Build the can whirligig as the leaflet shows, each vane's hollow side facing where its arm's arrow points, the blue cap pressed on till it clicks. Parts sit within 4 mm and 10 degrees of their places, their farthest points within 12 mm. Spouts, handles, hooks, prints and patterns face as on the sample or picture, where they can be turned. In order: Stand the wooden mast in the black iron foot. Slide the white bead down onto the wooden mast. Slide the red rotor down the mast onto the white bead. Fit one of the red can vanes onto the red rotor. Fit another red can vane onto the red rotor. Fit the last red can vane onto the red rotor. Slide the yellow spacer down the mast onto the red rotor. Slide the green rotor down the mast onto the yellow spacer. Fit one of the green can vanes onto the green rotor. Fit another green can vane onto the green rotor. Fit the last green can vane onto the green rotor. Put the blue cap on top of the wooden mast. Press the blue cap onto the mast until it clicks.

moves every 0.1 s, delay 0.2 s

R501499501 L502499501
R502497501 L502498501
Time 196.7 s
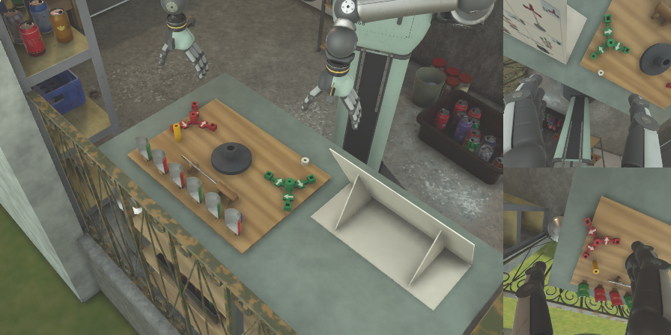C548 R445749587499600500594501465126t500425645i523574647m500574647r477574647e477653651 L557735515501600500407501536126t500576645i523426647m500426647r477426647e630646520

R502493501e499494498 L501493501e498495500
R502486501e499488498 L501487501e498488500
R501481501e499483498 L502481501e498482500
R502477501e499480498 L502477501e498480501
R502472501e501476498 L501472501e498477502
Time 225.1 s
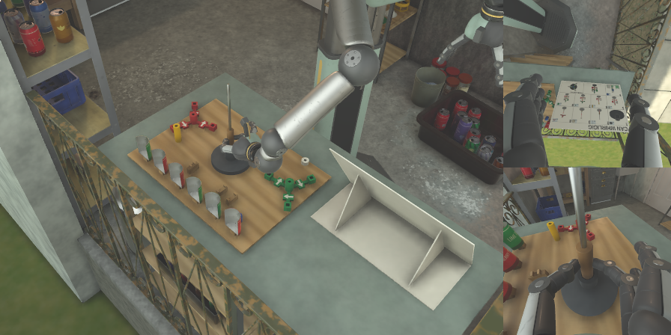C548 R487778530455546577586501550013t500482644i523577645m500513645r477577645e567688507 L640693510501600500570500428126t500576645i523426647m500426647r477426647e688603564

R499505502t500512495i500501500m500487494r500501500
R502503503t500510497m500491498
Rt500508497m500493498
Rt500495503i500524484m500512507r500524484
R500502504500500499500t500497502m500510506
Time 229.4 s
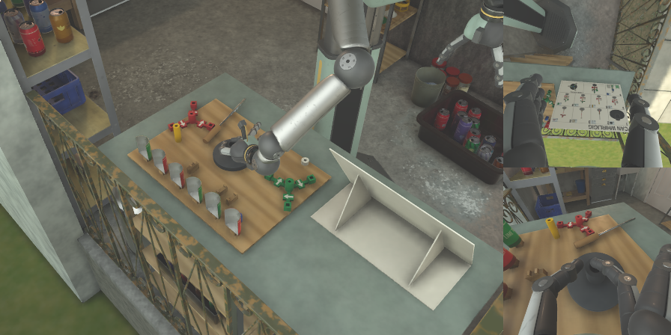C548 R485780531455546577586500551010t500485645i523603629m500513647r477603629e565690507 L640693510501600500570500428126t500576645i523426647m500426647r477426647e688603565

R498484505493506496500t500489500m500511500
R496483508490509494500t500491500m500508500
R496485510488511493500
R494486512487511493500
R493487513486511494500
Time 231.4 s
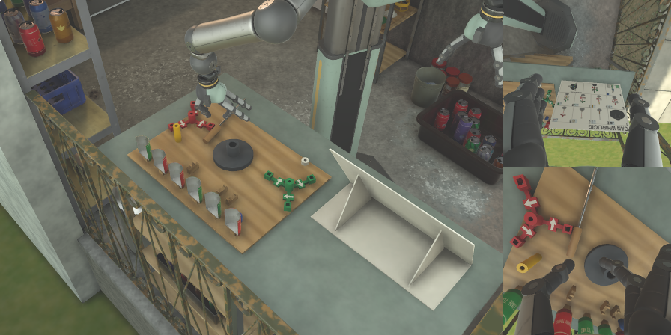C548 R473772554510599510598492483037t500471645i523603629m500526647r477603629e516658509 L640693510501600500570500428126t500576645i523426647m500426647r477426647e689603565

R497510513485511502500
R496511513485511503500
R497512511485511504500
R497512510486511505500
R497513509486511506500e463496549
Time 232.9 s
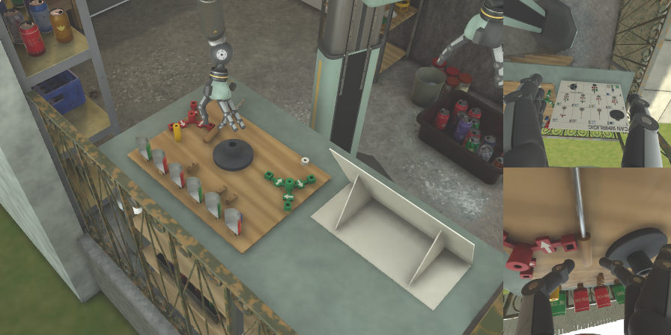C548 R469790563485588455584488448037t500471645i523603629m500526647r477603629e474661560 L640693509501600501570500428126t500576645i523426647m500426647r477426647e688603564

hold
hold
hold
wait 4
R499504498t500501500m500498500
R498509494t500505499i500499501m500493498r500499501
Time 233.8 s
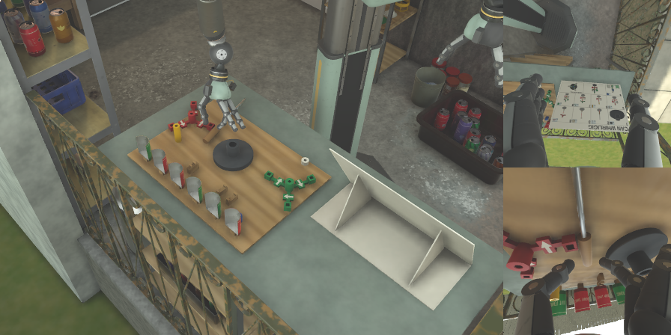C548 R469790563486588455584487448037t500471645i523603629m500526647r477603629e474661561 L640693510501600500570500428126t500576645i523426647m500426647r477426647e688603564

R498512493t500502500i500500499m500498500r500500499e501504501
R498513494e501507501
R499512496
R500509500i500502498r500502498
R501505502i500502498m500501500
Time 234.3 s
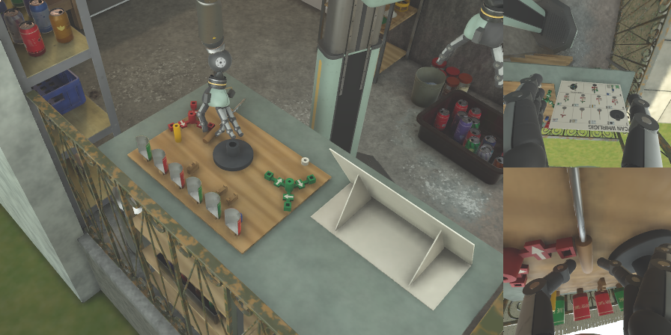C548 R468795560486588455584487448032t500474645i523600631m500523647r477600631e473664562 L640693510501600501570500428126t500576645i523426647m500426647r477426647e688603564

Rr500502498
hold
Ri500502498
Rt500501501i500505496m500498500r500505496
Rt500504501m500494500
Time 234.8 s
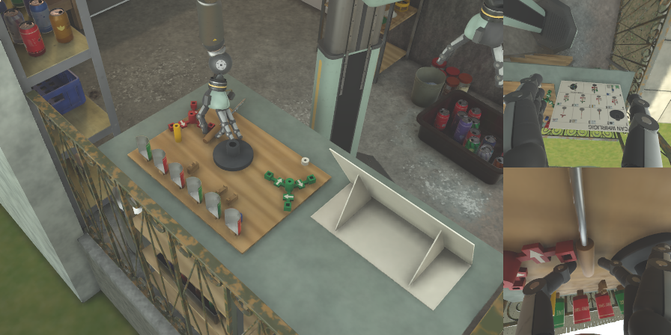C548 R468797560485588455585488448032t500474644i523598633m500524647r477598633e473665564 L640693510501600500570500428126t500576645i523426647m500426647r477426647e688603564

Rt500507501m500491500
R502502501500500498500t500510500m500489500
Rt500511500m500494500
Rt500506498i500501499m500491497r500501499
R502502499t500512495i500498502m500478490r500498502
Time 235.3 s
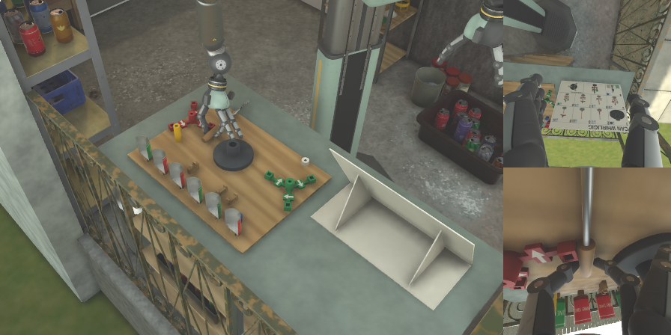C548 R468797560485588456585489448019t500480645i523601630m500516647r477601630e473665563 L640693510501600500570500428126t500576645i523426647m500426647r477426647e688603564

Rt500519491i500495504m500468482r500495504
Rt500520490i500492506m500469482r500493506
Rt500522490i500493505m500467481r500493505
Rt500522490i500493505r500494505
Ri500493504r500493504
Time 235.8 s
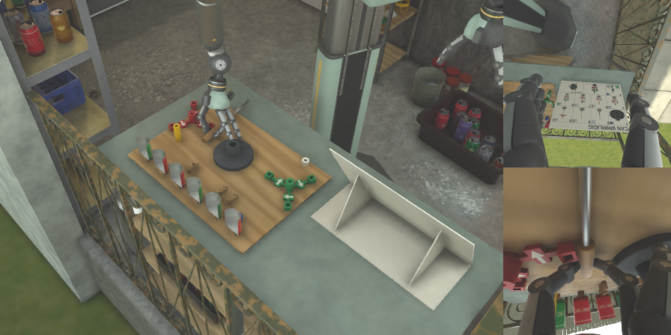C548 R468798560485589456585488448015t500481644i523595636m500514646r477596635e473665563 L640693510501600500570500428126t500576645i523426647m500426647r477426647e688603564

Ri500493504r500493504
hold
Ri500493504r500493504
hold
Rt500517493i500495503m500474487r500496502
Rt500506498i500499501m500491497r500502499
Rt500499500i500501499m500500501r500504498
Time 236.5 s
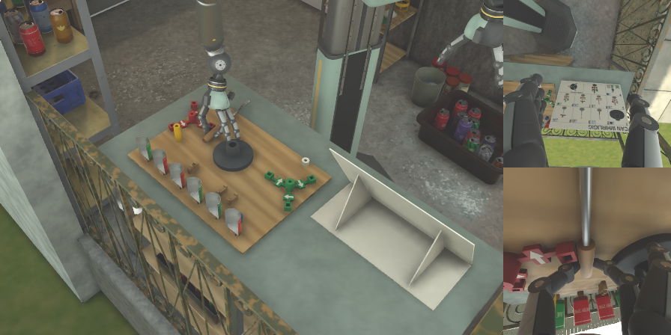C548 R468797560486589456585487448015t500482644i523590638m500514646r477584642e473665563 L640693510501600500570500428126t500576645i523426647m500426647r477426647e688603564

Rm500500499r500504498
Rt500498500m500499499
Rm500499499r500501499
Rt500496501m500501500
Ri500500501m500500499
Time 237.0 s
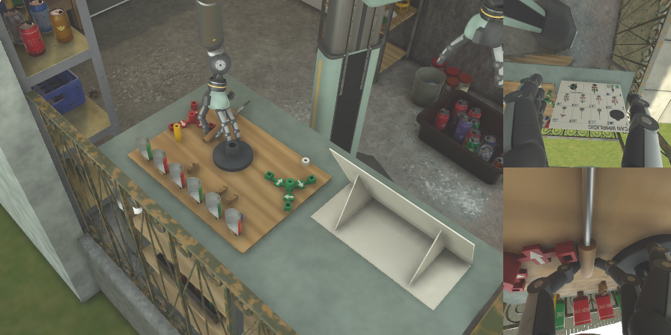C548 R468798560486589456585487448019t500481644i523590638m500518647r477585642e473665563 L640693510501600500570500428126t500576645i523426647m500426647r477426647e688603564

Rt500495501i500499501m500500499
R500503501499502499500t500494501i500499501
R501504501498504498500
R501504501t500493502
hold
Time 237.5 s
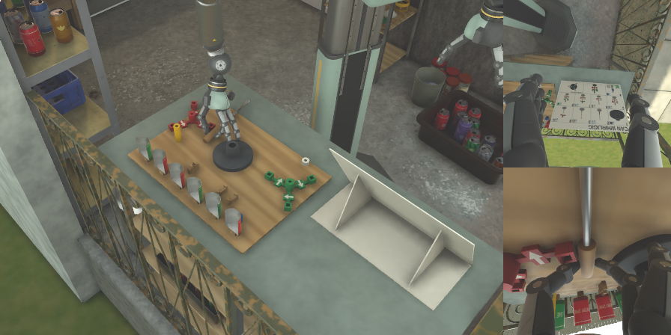C548 R468798560486588455584487447020t500481643i523591638m500519646r477586641e473665564 L640693510501600500570500428126t500576645i523426647m500426647r477426647e688603564

Rt500493503
Rt500492503
Rt500494503i500511491r500517488
Rt500499503m500496501
Rt500503502
Rt500499501i500504497m500496498
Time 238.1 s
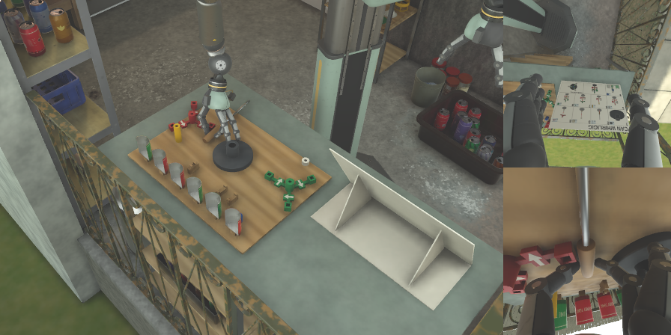C548 R468798560486588455583486446021t500480643i523593636m500519646r477590639e473665564 L640693510501600500570500428126t500576645i523426647m500426647r477426647e688603564

Rt500506498i500499501m500483492r500499501
Rt500514494i500496504m500471485r500495504
Rt500517493i500494505m500469484r500492506
Rt500518493i500494505m500469484r500494505
Ri500494505r500494505
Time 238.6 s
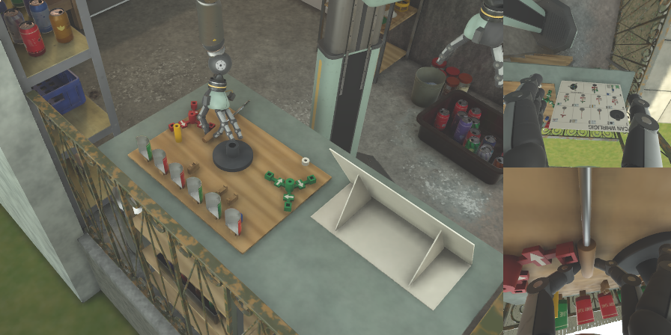C548 R468798560485588455583486446017t500482643i523601630m500517646r477601630e473665564 L640693510501600500570500428126t500576645i523426647m500426647r477426647e688603564

Ri500493505r500493505
Ri500493504r500495504
Ri500493504r500497502
Ri500493504m500470485r500497502
hold
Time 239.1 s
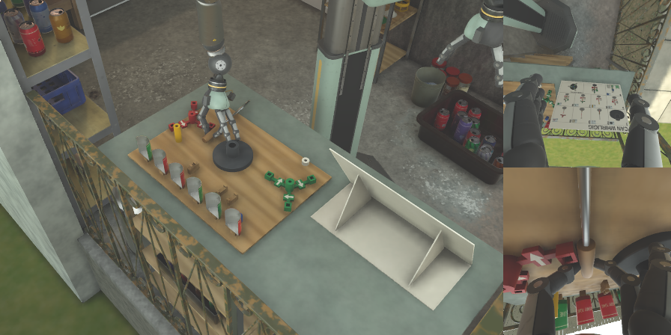C548 R468798560485588455583486446015t500482642i523592637m500515645r477590639e473665564 L640693510501600500570500428126t500576645i523426647m500426647r477426647e688603564

R502499501
R502494501i500493504
R501488500500500499500t500519492i500493504
R500483501501499499500t500513495i500493504m500478490
R501481501505496498500t500507498i500493503m500487495r500499501
R501481500508492496500t500508498i500493503m500486495
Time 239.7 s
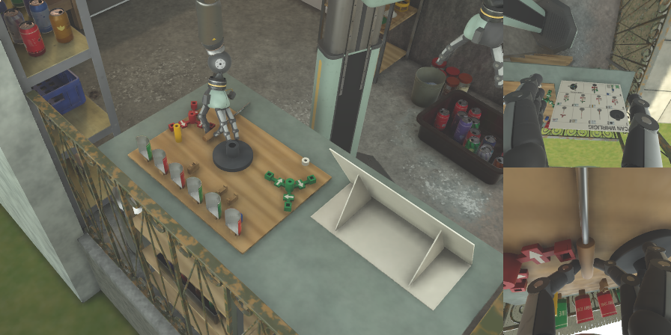C548 R468796560487588455582485446015t500482643i523585641m500515646r477587641e473664562 L639693510501600501570500428126t500576645i523426647m500426647r477426647e688603564

R501482498510490494500t500511496i500496502m500482493r500501499
R501483497512489494500t500514495m500479491
R501483497513489494500t500516493m500476489
R503483497513489495500t500518492m500474487e521482467
R503483497514489495500t500520491m500471485e521483471
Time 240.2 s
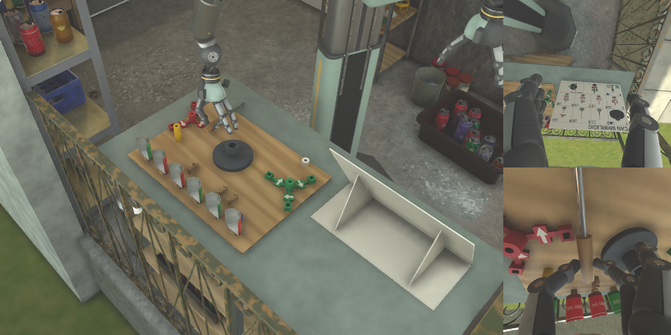C548 R469786559499595468589486456016t500482644i523577645m500515646r477585643e480655545 L640693510501600500570500428126t500576645i523426647m500426647r477426647e688603564

R503483495514489496500
R504483494514489497500t500521490m500469484
R505484494514489497500
R506485493514489497500
R506485492514489497500
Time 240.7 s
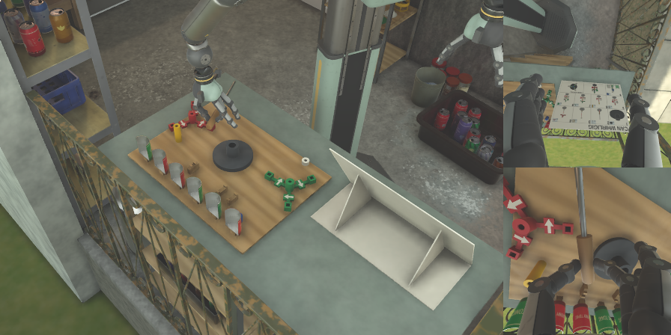C548 R470777557511599495595488472015t500483643i523577645m500515646r477584643e492646528 L640693510501600500570500428126t500576645i523426647m500426647r477426647e688603565

R506486492514489498500
R507487492514489499500
R508487491514488500500
R509488490514488500500
R509489490514489500500
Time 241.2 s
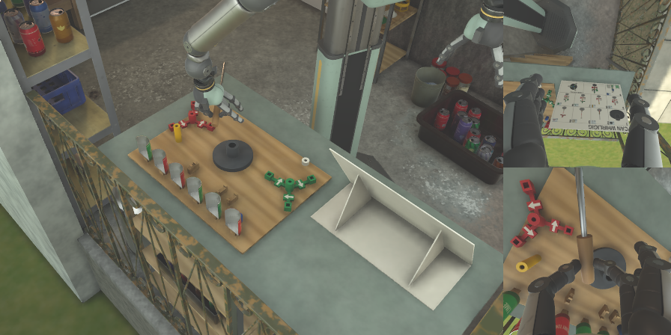C548 R473771553514597520598488487015t500483643i523577645m500515646r477584643e508642515 L640693510501600500570500428126t500576645i523426647m500426647r477426647e688603565

R509491489514489501500
R510492488514489502500
R511494488514489502500
R512496487514489502500
R511498487514489503500
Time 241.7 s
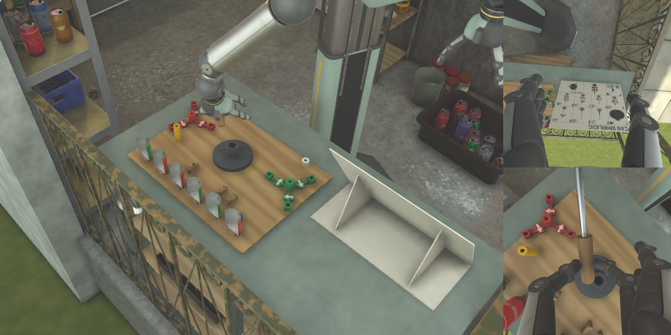C548 R478764546504587550599491508015t500483643i523577645m500515646r477584643e527644505 L640693510501600500570500428126t500576645i523426647m500426647r477426647e688603565

R511500488514489504500
R512503488513489504500
R512506488513489504500
R511508489513489505500
R509510491513489506500e532539502
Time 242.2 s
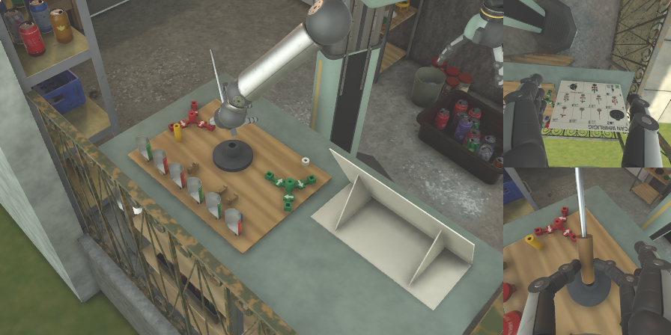C548 R483764539487570570596492526015t500483643i523577645m500515646r477584643e546654500 L640693510501600500570500428126t500576645i523426647m500426647r477426647e688603565

R508512493512489506500e532542506
R506512497510491505500t500521490m500470485e523536508
R504512499507493504500e513527507
R502510500e503517504
R501508501501499501500e498510502
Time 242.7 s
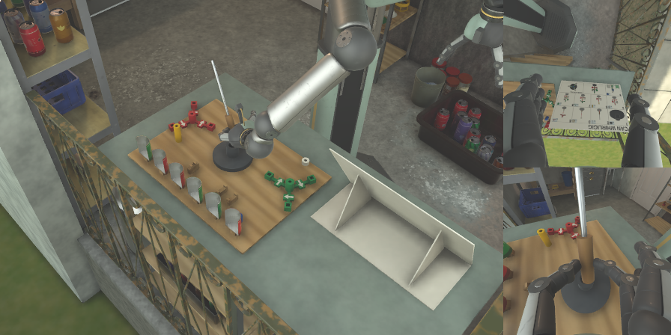C548 R488770534466550579590493543015t500483643i523577645m500515646r477584643e563673501 L640693510501600500570500428126t500576645i523426647m500426647r477426647e688603565

R500506501e497508502
R500506501e497507502
Re497504501
hold
hold
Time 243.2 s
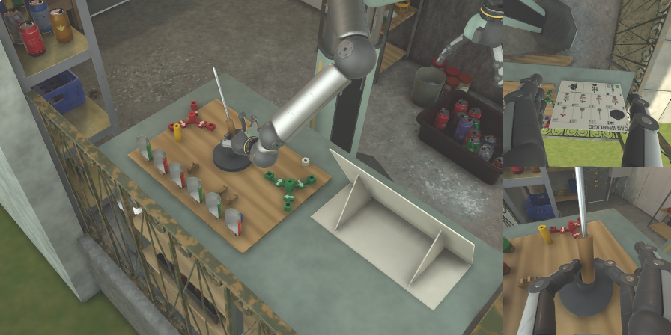C548 R488775534462547580589494546015t500483643i523577645m500516646r477584643e563679503 L639693510501600500570500428126t500576645i523426647m500426647r477426647e688603565

hold
hold
hold
hold
R501499501501500501500m500471486
R501499501502499502500
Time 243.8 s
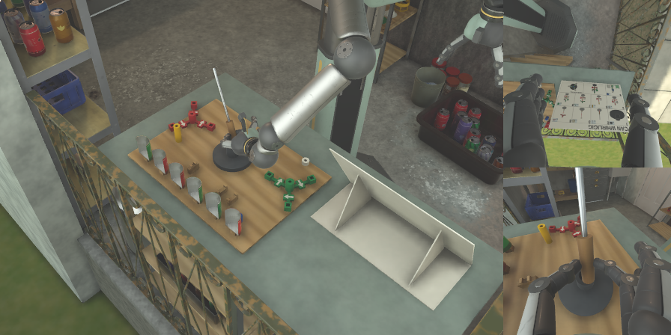C548 R488775534462547580589494546015t500483643i523577645m500516646r477584643e563679503 L640693510501600500570500428126t500576645i523426647m500426647r477426647e688603564

R501500501504498503500
R501500500506497505500
R502501500507497506500
R502501500509497507500t500519491
R501501500509496507500
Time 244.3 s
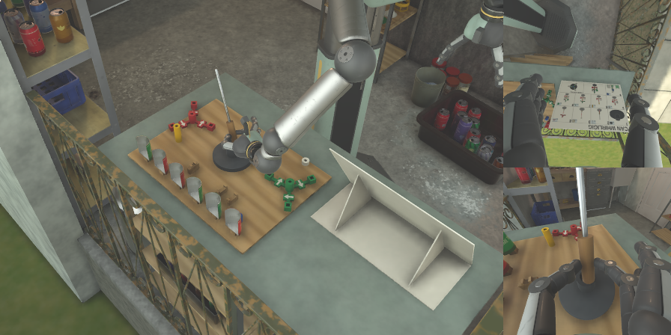C548 R488775533457539582587495548015t500484643i523577645m500516647r477584643e564683504 L640693510501600500570500428126t500576645i523426647m500426647r477426647e688603564

R501501500509496507500
R501501500509496507500
R501501500508496507500
R501501500508497507500
R501501500507497506500
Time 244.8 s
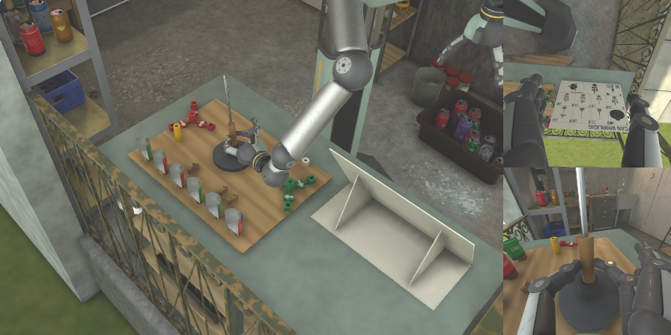C548 R488776532449520583585498553015t500484643i523577645m500516647r477584643e565693509 L640693510501600500570500428126t500576645i523426647m500426647r477426647e688603564

R501500501504498504500
R501499501502499502500
hold
hold
R501499501500500500500
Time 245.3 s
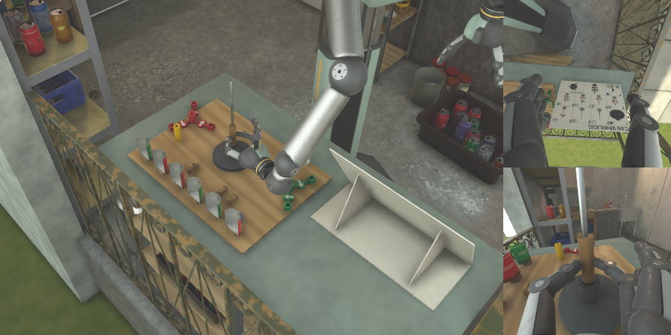C548 R488777532444506582583500556015t500484643i523577645m500516647r477584643e563700513 L640693510501600500570500428126t500576645i523426647m500426647r477426647e688603564

hold
R500499502
hold
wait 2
R500500502
R500502502499500499500
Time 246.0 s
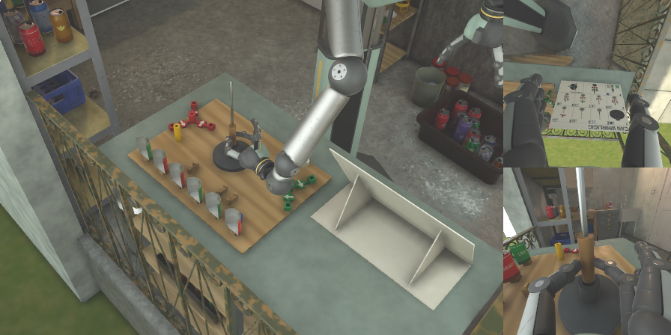C548 R488777532444506582583499556015t500484643i523577645m500516647r477584643e563700513 L640693510501600500570500428126t500576645i523426647m500426647r477426647e688603564

R500503502
R500503502t500518491m500471486
R500503502
R500503501
hold
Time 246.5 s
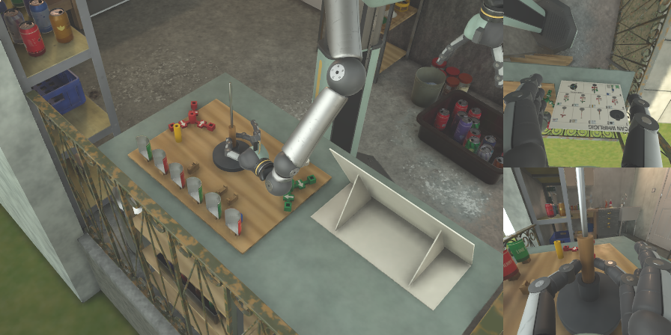C548 R488779532444507582583499556015t500484643i523577645m500516647r477584643e562701513 L640693510501600500570500428126t500576645i523426647m500426647r477426647e688603564

hold
hold
hold
R501502502498500499500
R501503502
R501505502498500499500
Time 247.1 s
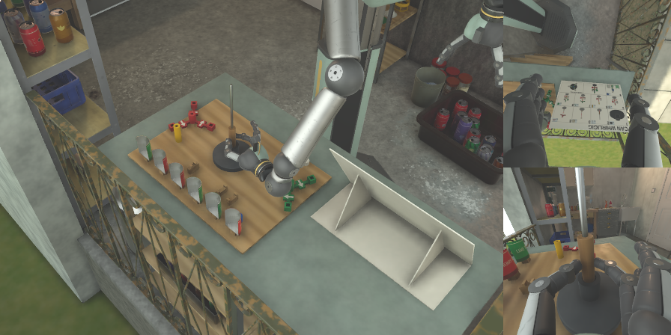C548 R488779532444507582583499556015t500484643i523577645m500516647r477584643e561702514 L640693510501600500570500428126t500576645i523426647m500426647r477426647e688603564

R501507502
R501509501
R501510501499499499500
R499507502
R499504503t500507499i500501500m500482491r500505497
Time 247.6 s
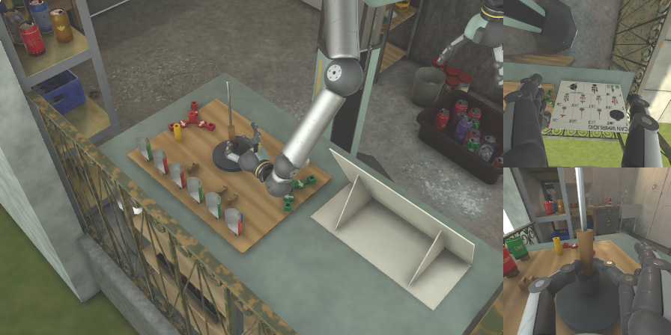C548 R488781532444509582583500556011t500486642i523577645m500515646r477584643e560702514 L640693510501600500570500428126t500576645i523426647m500426647r477426647e688603564

Rm500484492
Rt500490505i500525484m500509504r500518486
Rt500493504m500503502
Rt500494504i500514490m500509504r500507494
Rt500498502i500507494m500507503r500504497
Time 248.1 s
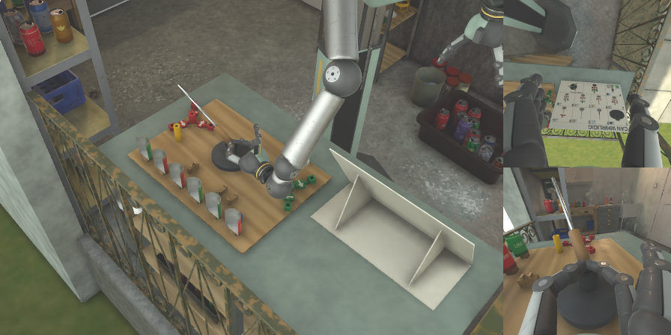C548 R488783532443509582582500557000t500491641i523584642m500504643r477590639e560703515 L640693510501600500570500428126t500576645i523426647m500426647r477426647e688603564

Rt500500501m500506502r500504496
Rr500504496
Rm500500499r500504497
Rr500505496
Rr500504497
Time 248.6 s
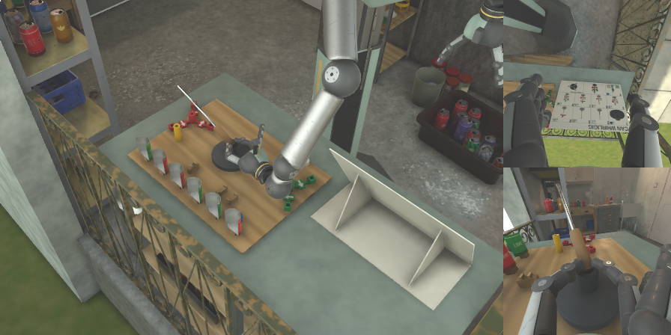C548 R488784532443510582582500557011t500485645i523602629m500514647r477596635e560703515 L640693510501600500570500428126t500576645i523426647m500426647r477426647e688603564

Rm500499500r500504496
Rt500501500r500503497
hold
hold
Rm500497500r500501499
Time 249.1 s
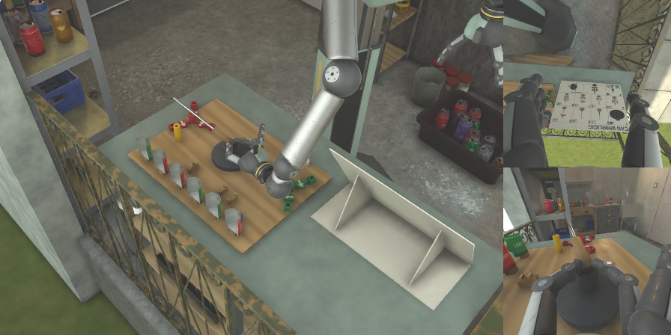C548 R488783532443510582582500557012t500485645i523603629m500514647r477601630e560703515 L640693510501600500570500428126t500576645i523426647m500426647r477426647e688603564

Rt500502500
hold
Rm500497499
R499499502499498499500m500496499
R498499503498497499500
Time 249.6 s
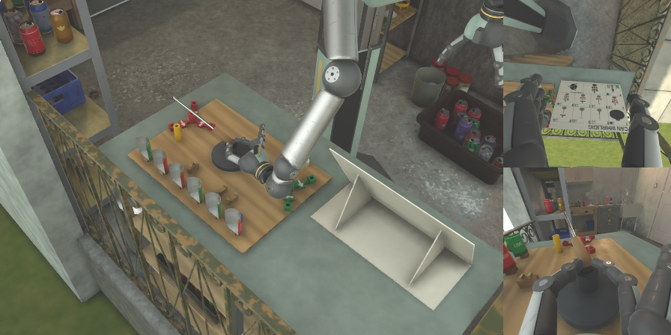C548 R488783532443510582582500557011t500485646i523603629m500514647r477602629e560703515 L640693510501600500570500428126t500576645i523426647m500426647r477426647e688603564

R498499504498496499500t500502499
R498498504498496499500
R498498504498496498500m500495498
R498498503498496498500t500502499
R498498503498497498500
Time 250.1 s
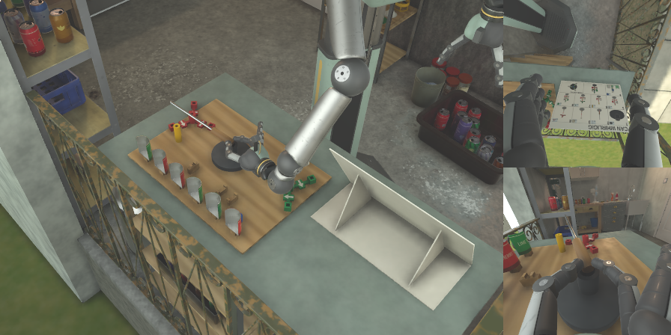C548 R487783533439513578579500562011t500485645i523603629m500514647r477602629e565702514 L640693510501600500570500428126t500576645i523426647m500426647r477426647e688603564

R498497503498498499500m500495498
R498496502497498499500
R499495502497498498500m500495498
R500494502498498498500m500495499
R500493502497499498500
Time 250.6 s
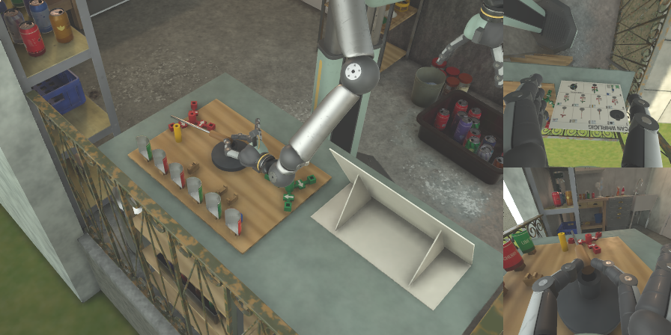C548 R486781534436517575576500565010t500485645i523603629m500513646r477602629e571701514 L640693510501600501570500428126t500576645i523426647m500426647r477426647e688603564

R500489502495500496500m500498500
R500486502493500494500t500499500m500502501
R499482502491500492500m500504501
R499480503490500491500
R499484502491500492500
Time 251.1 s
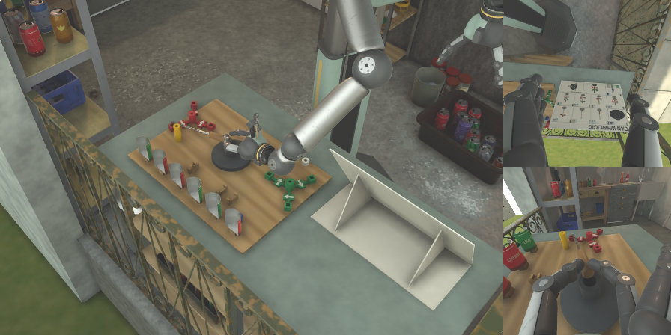C548 R485776534437529572575500566006t500487645i523603629m500510646r477602629e578695512 L640693510501600501570500428126t500576645i523426647m500426647r477426647e688603564

R500490502494500495500
R500494502
hold
hold
hold
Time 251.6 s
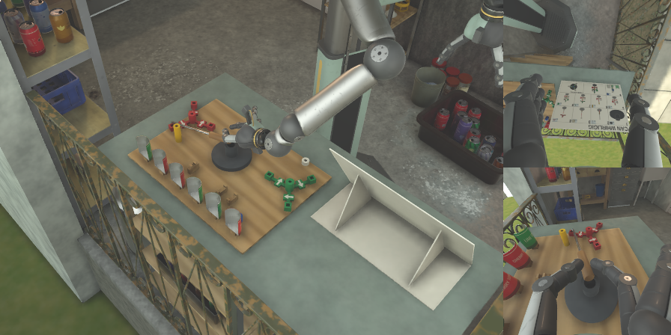C548 R485771535440543567575500566009t500486645i523603629m500513647r477602629e583685509 L640693510501600500570500428126t500576645i523426647m500426647r477426647e688603564

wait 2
R500495501499500499500t500498500m500502500
R500491502497499498500t500494500m500506500
R499489503494498495500t500491500m500509500
R498489503491498492500t500489500m500511500
R497489505488498490500t500488500m500511500
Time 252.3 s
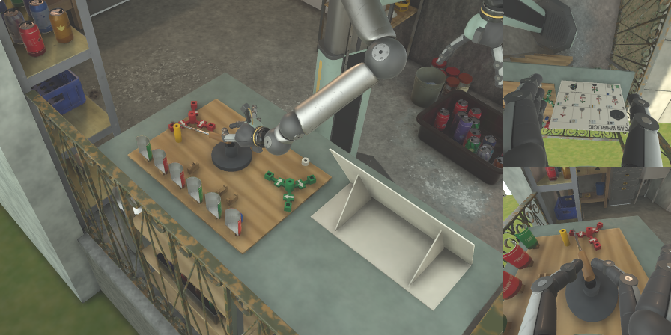C548 R485770535440545567575500567011t500485645i523603629m500514647r477602629e584684509 L640693510501600500570500428126t500576645i523426647m500426647r477426647e688603564

R496489506487497489500t500489500m500510500
R495490507487497489500
R493491508487497489500
R492492508486497488500
R492493508486497488500
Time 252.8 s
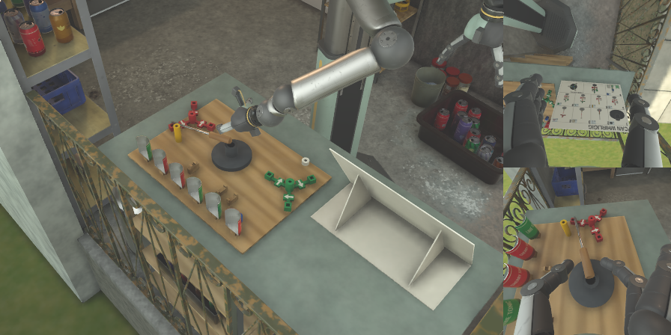C548 R483765536447566553571501570041t500470645i523603629m500529647r477602629e584674506 L640693510501600500570500428126t500576645i523426647m500426647r477426647e688603564

R492495509487497488500
R492496509487497488500
R492498509487497488500
R492499510487497488500
R491501509487497488500
